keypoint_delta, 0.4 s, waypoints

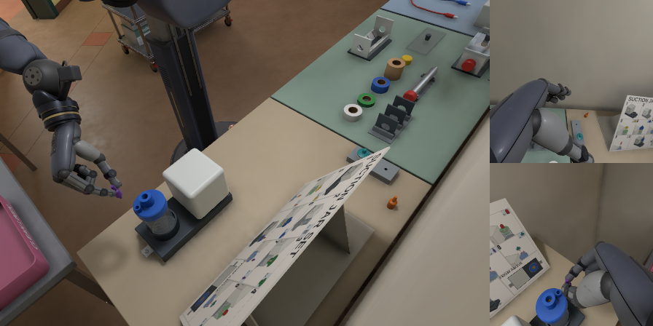R -289 465 316, 60 77 -21, -32 0 -95, 0, tips 15 37 124, 16 56 125, 7 45 62, -10 43 56, -22 42 50. L 298 307 692, -48 59 -65, -82 -4 56, 96, tips 15 12 123, 21 -106 124, 4 -106 125, -13 -107 122, -28 -104 102. Camera 683, -7 79 61, 100 9 0

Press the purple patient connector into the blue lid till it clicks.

R520504494500500503497500495t501508497i502492497m500500500r500500500l501500500
